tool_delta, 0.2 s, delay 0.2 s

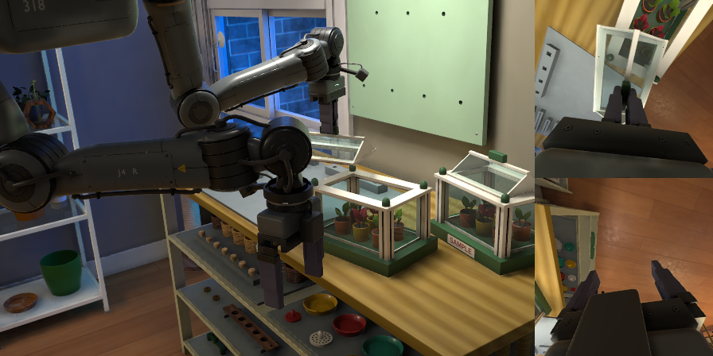R 8 425 766, 0 100 0, -59 0 -81, 94. L 128 364 1428, 0 100 0, -57 0 -82, 13. Base. Camera 643, -2 32 95, 100 7 0

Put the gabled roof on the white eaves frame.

R500500500 L591536499500501520487 B500500500
